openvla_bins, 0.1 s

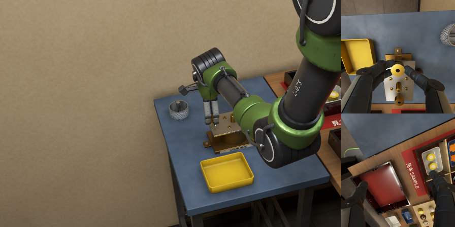R 484 -83 1238, 11 77 63, 10 -64 76, 126, tips 0 -75 146, 12 74 147, -12 74 147. L 119 9 1323, 11 78 61, -8 -61 79, 19, tips 0 20 145, 12 -15 146, -12 -18 147. Base. Camera 965, -11 -77 -63

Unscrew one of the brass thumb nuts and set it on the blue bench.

128 128 128 128 128 128 255 128 128 128 128 128 128 128 128 128 117 138 133 128 128 128 9 128 128 128 128 128 128 128 128 128 128 128 128
